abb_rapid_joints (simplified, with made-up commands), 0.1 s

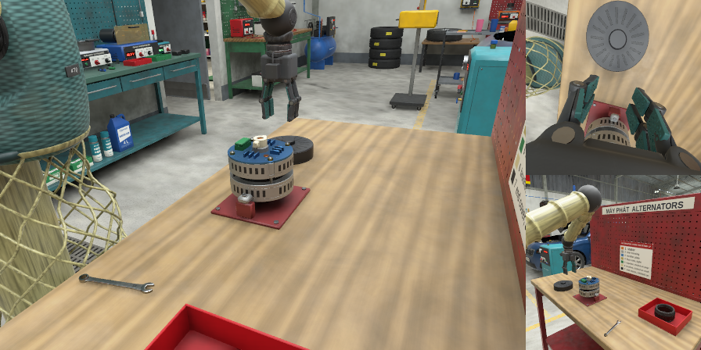R joints 119 18 49 97 -62 -59 -8, 752 -5 162, 0 0 -100, 93 -36 0, 58. Torso joints 700. Camera 802 -954 424, -10 90 -42, 100 9 -4
MoveAbsJ [119.4,18.2,49.1,97.4,-62.1,-59.4,-7.9], v10, fine, tool0;
g_MoveTo 58.2;
Set_torso [700.1];

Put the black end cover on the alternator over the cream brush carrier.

MoveAbsJ [116.9,13.6,50.3,93.6,-61.9,-58.7,-6.3], v300, fine, tool0;
Set_torso [700.9];
